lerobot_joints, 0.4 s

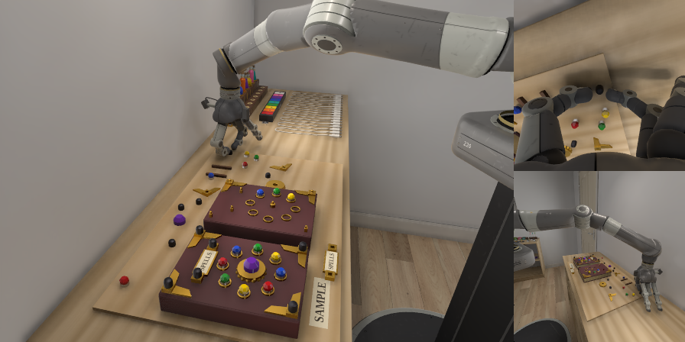R joints 28 78 -51 56 34 78 42, 528 -550 21, 0 0 -100, -72 -69 0, 21, tips 0 -23 158, 30 125 157, 0 21 160, -30 125 157. Torso joints 797. Base. Camera 707 467 502, -22 -85 -47, -97 24 3
{"j1.pos": 28.0, "j2.pos": 78.5, "j3.pos": -50.8, "j4.pos": 56.1, "j5.pos": 34.2, "j6.pos": 78.0, "j7.pos": 41.7, "grip.pos": 14, "thumb_x.pos": 0.0, "thumb_y.pos": -23.1, "thumb_z.pos": 157.6, "index_x.pos": 30.3, "index_y.pos": 124.5, "index_z.pos": 157.1, "middle_x.pos": 0.0, "middle_y.pos": 20.8, "middle_z.pos": 159.8, "ring_x.pos": -30.3, "ring_y.pos": 124.8, "ring_z.pos": 156.7, "t1.pos": 797.2, "forward.pos": 0.0, "left.pos": 0.0, "turn_left.pos": 0.0}

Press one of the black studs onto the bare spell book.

{"j1.pos": 28.0, "j2.pos": 78.7, "j3.pos": -50.6, "j4.pos": 56.2, "j5.pos": 34.5, "j6.pos": 77.5, "j7.pos": 41.7, "grip.pos": 13, "thumb_x.pos": 0.0, "thumb_y.pos": -21.0, "thumb_z.pos": 157.6, "index_x.pos": 30.3, "index_y.pos": 124.4, "index_z.pos": 157.2, "middle_x.pos": 0.0, "middle_y.pos": 18.9, "middle_z.pos": 159.7, "ring_x.pos": -30.3, "ring_y.pos": 124.3, "ring_z.pos": 156.7, "t1.pos": 797.2, "forward.pos": 0.0, "left.pos": 0.0, "turn_left.pos": 0.0}
